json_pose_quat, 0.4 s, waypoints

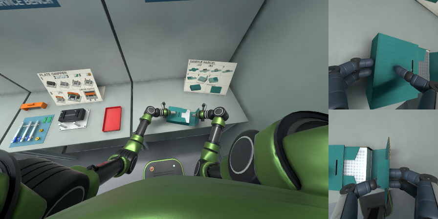R 462 -325 87, 38 0 -93, -17 -98 -7, 0, tips 0 1 124, 12 17 129, -12 14 126. L 539 -115 43, 34 -46 -82, -26 -89 38, 42, tips 0 31 129, 12 -27 130, -12 -30 131. Base. Camera 99 -10 892, 49 -6 -87, -12 -99 0
{"right": {"position": [0.462, -0.325, 0.087], "rotation": [0.018, -0.977, 0.090, -0.192], "gripper": 0.000, "thumb": [0.000, 0.001, 0.124], "index": [0.012, 0.017, 0.129], "middle": [-0.012, 0.014, 0.126]}, "left": {"position": [0.539, -0.115, 0.043], "rotation": [0.221, 0.950, -0.090, 0.201], "gripper": 0.042, "thumb": [0.000, 0.031, 0.129], "index": [0.012, -0.027, 0.130], "middle": [-0.012, -0.030, 0.131]}, "base": [0.000, 0.000, 0.000]}

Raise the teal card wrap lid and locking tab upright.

{"right": {"position": [0.472, -0.262, 0.108], "rotation": [-0.085, -0.973, 0.110, -0.183], "thumb": [0.000, 0.013, 0.116], "index": [0.012, 0.001, 0.121], "middle": [-0.012, 0.005, 0.123]}, "left": {"position": [0.539, -0.115, 0.042], "rotation": [0.222, 0.949, -0.093, 0.203], "gripper": 0.041, "middle": [-0.012, -0.028, 0.131]}}
